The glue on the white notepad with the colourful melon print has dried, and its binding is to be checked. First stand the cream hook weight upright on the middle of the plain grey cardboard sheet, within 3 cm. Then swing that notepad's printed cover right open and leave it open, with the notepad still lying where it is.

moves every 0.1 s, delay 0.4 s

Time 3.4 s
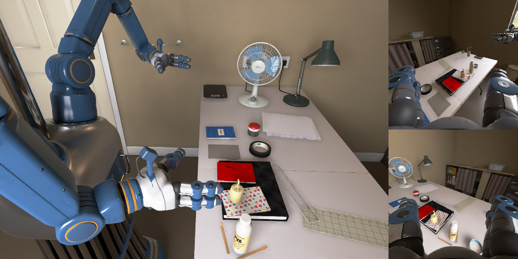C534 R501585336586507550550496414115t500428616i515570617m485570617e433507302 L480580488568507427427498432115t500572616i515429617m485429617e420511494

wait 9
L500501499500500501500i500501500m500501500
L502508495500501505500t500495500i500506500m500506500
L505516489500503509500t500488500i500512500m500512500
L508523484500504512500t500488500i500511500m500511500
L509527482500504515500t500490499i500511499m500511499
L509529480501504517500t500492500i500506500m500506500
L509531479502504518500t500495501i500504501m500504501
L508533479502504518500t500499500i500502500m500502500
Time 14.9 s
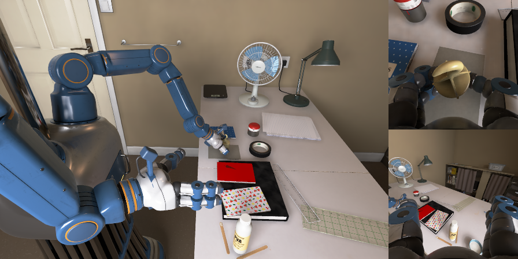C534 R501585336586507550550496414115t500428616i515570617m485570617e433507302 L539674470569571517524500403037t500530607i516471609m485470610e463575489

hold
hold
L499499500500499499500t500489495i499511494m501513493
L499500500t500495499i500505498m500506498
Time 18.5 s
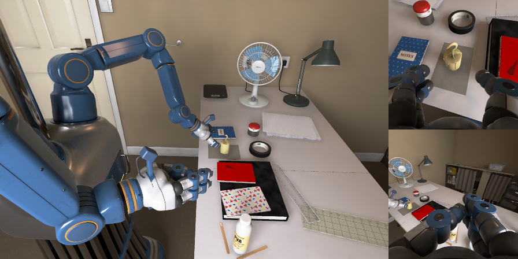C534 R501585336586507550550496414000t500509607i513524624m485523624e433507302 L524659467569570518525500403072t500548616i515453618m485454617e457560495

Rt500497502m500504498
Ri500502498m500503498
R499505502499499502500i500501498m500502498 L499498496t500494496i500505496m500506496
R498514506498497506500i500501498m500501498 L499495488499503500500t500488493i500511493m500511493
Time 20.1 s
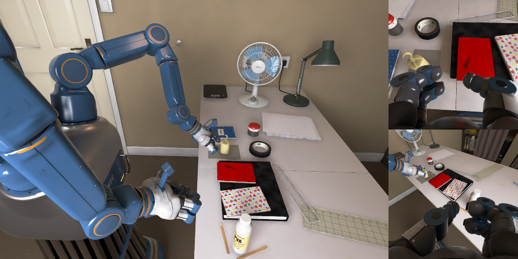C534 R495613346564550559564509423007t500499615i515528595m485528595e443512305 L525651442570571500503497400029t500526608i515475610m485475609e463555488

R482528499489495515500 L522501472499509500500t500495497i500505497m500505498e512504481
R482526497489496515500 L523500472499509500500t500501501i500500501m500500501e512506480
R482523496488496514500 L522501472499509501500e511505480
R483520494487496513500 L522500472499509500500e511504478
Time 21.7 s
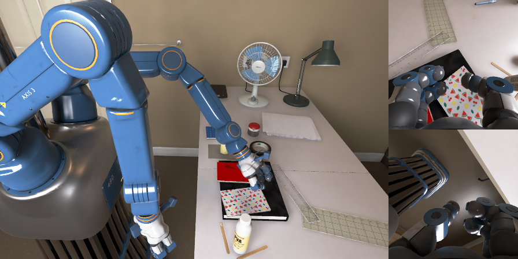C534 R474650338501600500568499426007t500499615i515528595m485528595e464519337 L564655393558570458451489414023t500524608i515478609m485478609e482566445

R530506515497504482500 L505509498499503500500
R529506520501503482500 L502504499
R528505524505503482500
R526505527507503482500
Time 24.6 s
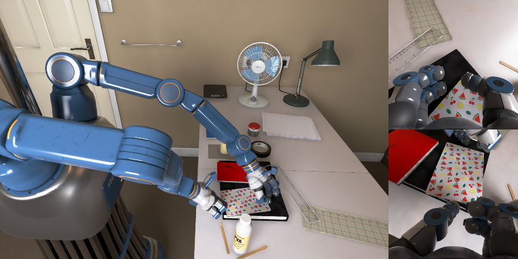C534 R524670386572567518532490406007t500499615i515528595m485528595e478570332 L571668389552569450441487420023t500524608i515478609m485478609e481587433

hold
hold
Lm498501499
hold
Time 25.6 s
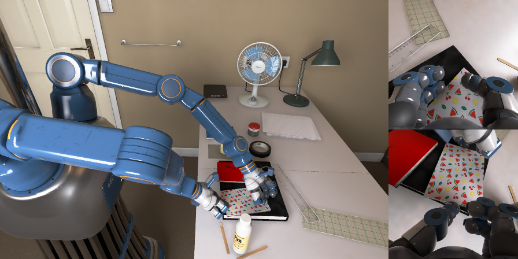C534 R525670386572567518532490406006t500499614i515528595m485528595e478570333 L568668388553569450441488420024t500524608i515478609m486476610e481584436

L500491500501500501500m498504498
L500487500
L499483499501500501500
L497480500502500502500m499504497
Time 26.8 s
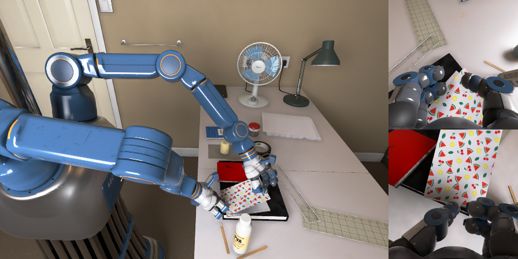C534 R525670386572567518532490406006t500500614i515528595m485528595e478570333 L565652388550573454440491421023t500524608i515478609m484478608e483564438

L496492499501501500500m499501500
L492486498503502501500
L487481497504503501500
L483479497504503500500
Rt500499501 L479478496505504499500
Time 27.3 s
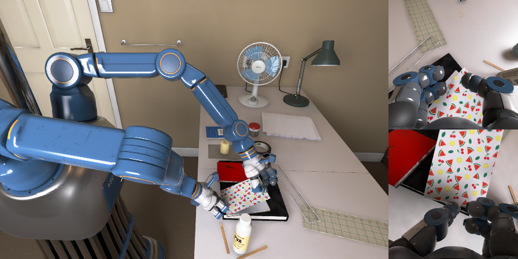C534 R525670386572567518532490406006t500500614i515528595m485528595e478570333 L564652388550573453439491421023t500524608i515478609m484478609e483563438

L476478495507506499500
Rt500498501 L472480494508508498500
L470482494509508496500m499501499
L468486495509508496500
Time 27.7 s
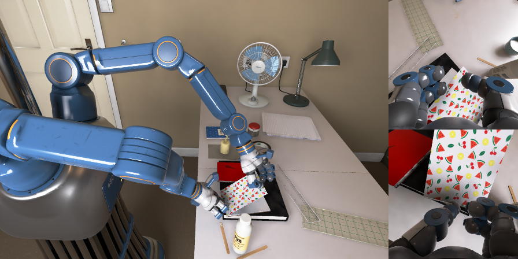C534 R525670386572567518532490406006t500500614i515528595m485528595e478570333 L559644387548576455436495423023t500524608i515478609m485478609e482552437

R499500499 L467488494509508495500m498500500
R493497492t500499500 L467491494509508495500
R486494483 L467494494509508495500
R480490475 L468497494509507495500
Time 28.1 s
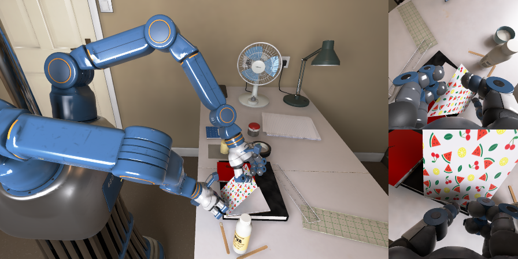C534 R525670386572567518532490406006t500500614i515528595m485528595e478570333 L548635384547579460429507430023t500524608i515478609m485478609e478536436

R477486469 L472499495508506496500
R480481462 L486496499505504497500m500499500
R485478457 L500494502503502498500m501499500
R492474455t500500501 L508501503503502499500
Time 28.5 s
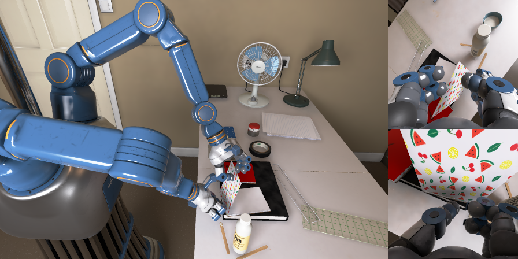C534 R522669382572567518532490406007t500499614i515528595m485528595e477569329 L533631382548580465422521442023t500524608i515478609m484478609e472526433

R496473455 L510508502504503498500
R498473454 L503517501505503497500
R498473454 L493522502506504496500
R497472455 L479517505507505496500
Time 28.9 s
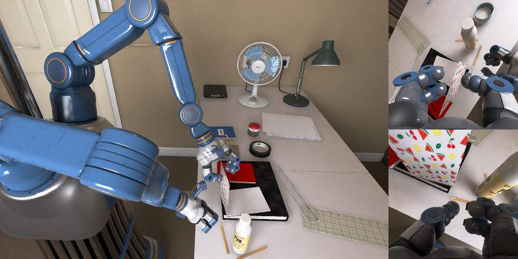C534 R513661366572567517532490406007t500499614i515528595m485528595e473560315 L526629381550581468419530449023t500524608i515478609m484478609e469521429

R497473457 L468509508509506496500
R498476461 L463508508510506495500
R498479465 L462511505511506495500
R499483472 L466519500511506496500
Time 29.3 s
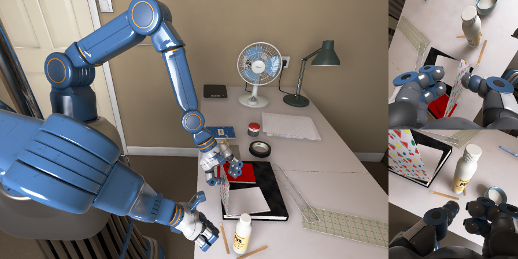C534 R512649346572567517532490406007t500498615i515528595m485528595e462545301 L528636382552581472418537456024t500524608i515478609m484477609e472525425

R499487479 L470526495510506496500
R500493489 L474531494508504496500
R500498497 L477534496506503497500
L482537497505502498500
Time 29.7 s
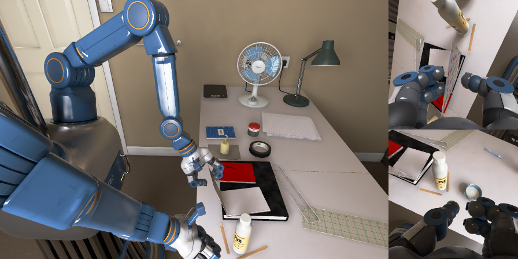C534 R510639329572567517532490406007t500499615i515528595m485528595e449533291 L513641385555581479418548469024t500524608i515478609m484477609e470524419

L485537497504502497500
L483531497503501498500
L480523497502501499500
L479513497
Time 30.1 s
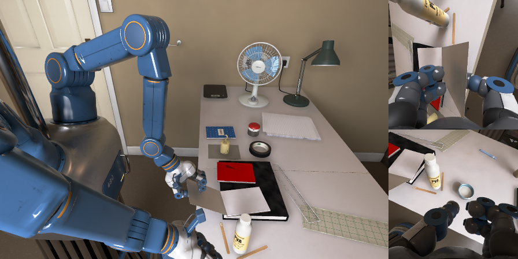C534 R510635323572567518532490406007t500499615i515528595m485528595e444530289 L501654383558580485419556482024t500524608i515478609m484477609e471534406

L481506497
L489501498
L496500499
hold
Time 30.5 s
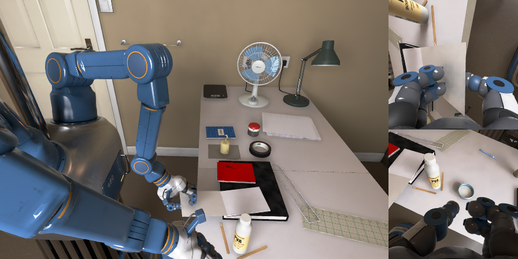C534 R510635323572567518532490406007t500499615i515528595m485528595e444530289 L494667382560579488420559486024t500524608i515478609m484477609e472549397

hold
hold
hold
L499490504t500506500i500494500m500494500
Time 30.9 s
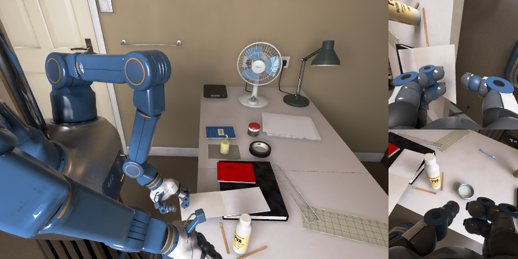C534 R510635323572567518532490406007t500499615i515528595m485528595e444531289 L488669381560579487420559487024t500524608i515478609m484477609e471551395

L498479508t500512500i500488500m500489500
L498472511m500489500
L498470512t500508500
L499470512
L499472511
L498476509
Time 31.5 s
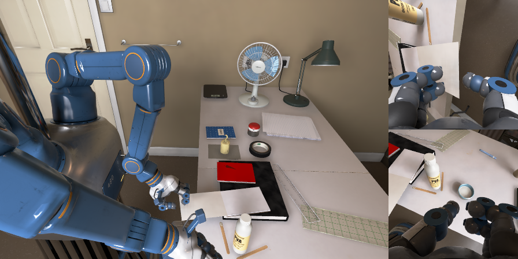C534 R510635323572567518532490406007t500499615i515528595m485528595e444531289 L488665382560579487420559487032t500528608i515474609m484473609e471546397

L498481507
L499489504
hold
hold
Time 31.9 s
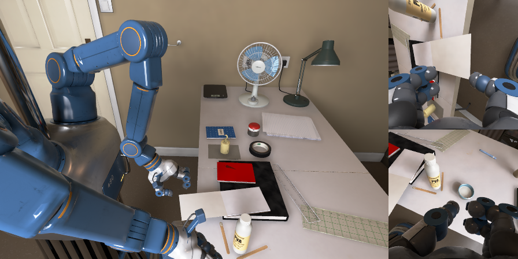C534 R510635323572567518532490406007t500499615i515528595m485528595e444531289 L487652388560579487420559487047t500536608i515466609m484466609e469533402

hold
hold
hold
hold
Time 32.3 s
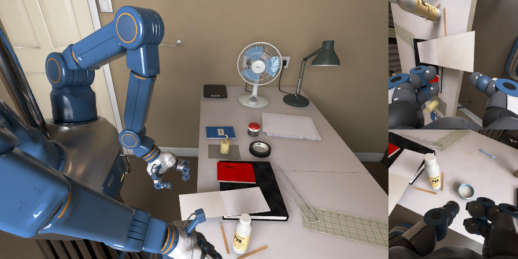C534 R510635323572567518532490406007t500499615i515528595m485528595e444531289 L487646390560579487420559487048t500536608i515466609m484466609e468528405

hold
hold
hold
hold
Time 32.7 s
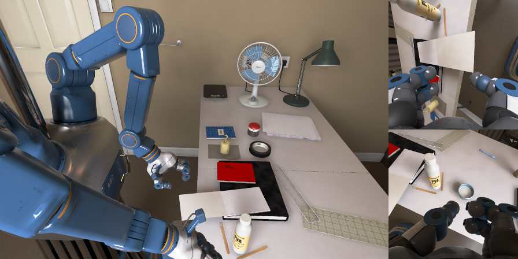C534 R510635323572567518532490406007t500499615i515528595m485528595e444531289 L487647389560579487420559487048t500536608i515466609m484466609e468528405

hold
hold
hold
hold
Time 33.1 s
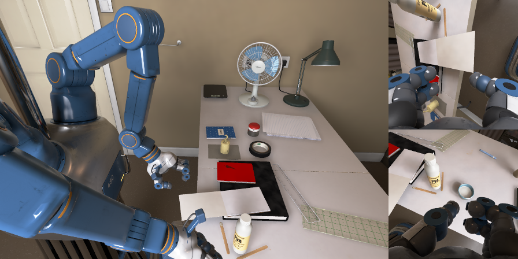C534 R510635323572567518532490406007t500499615i515528595m485528595e444531289 L487647389560579487420559487048t500536608i515466609m484466609e467528405

done
